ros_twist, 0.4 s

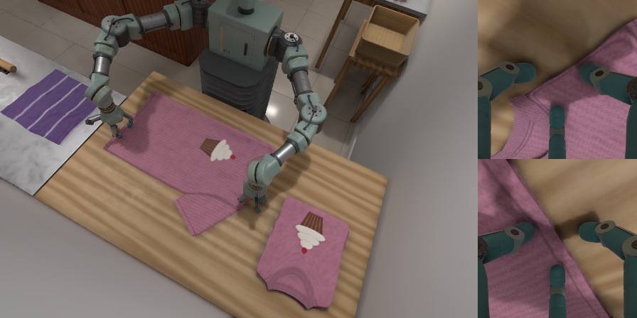R 606 -309 16, 0 0 -100, -87 -49 0, 52, tips 0 -34 146, 29 16 147, -30 18 146. L 610 349 16, 0 -1 -100, 86 -50 0, 52, tips 0 34 146, 29 -16 147, -30 -18 146. Base. Camera 963 391 1003, -43 -15 -89, -45 89 7

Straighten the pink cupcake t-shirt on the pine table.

right_twist: {linear: {x: -0.011, y: 0.009, z: 0.000}, angular: {x: 0.01, y: 0.00, z: 0.00}}
right_gripper: {position: 0.040}
right_thumb: {thumb_x: 0.000, thumb_y: 0.009, thumb_z: 0.000}
right_index: {index_x: -0.010, index_y: -0.008, index_z: 0.000}
right_middle: {middle_x: 0.011, middle_y: -0.004, middle_z: 0.002}
left_twist: {linear: {x: -0.011, y: -0.006, z: 0.000}, angular: {x: 0.00, y: 0.00, z: 0.00}}
left_gripper: {position: 0.040}
left_thumb: {thumb_x: 0.000, thumb_y: -0.009, thumb_z: 0.000}
left_index: {index_x: -0.011, index_y: 0.005, index_z: 0.000}
left_middle: {middle_x: 0.007, middle_y: 0.003, middle_z: -0.001}
cmd_vel: {linear: {x: 0.000, y: 0.000}, angular: {z: 0.000}}
